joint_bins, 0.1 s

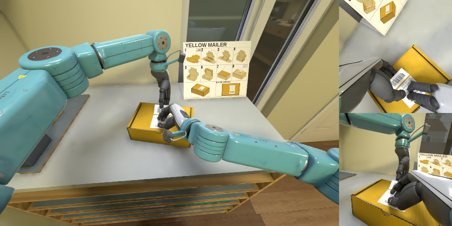R joints 77 18 -85 115 12 -59 108, 476 132 972, 14 69 -72, 94 14 32, 10, tips 16 35 124, 21 59 126, 4 59 125. L joints 106 22 -93 61 103 -96 44, 542 142 992, -70 -9 -71, -71 -2 70, 45, tips 15 -19 124, 20 -83 123, 4 -75 124. Torso joints 256. Base. Head 14 43. Camera 168 21 1316, 71 18 -68, 25 -97 0

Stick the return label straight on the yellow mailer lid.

128 128 128 128 128 128 128 33 128 128 128 128 128 128 128 128 128 128 125 128 122 128 127 125 112 128 128 128 128 132 129 128 128 128 128 128 128 128 128 128
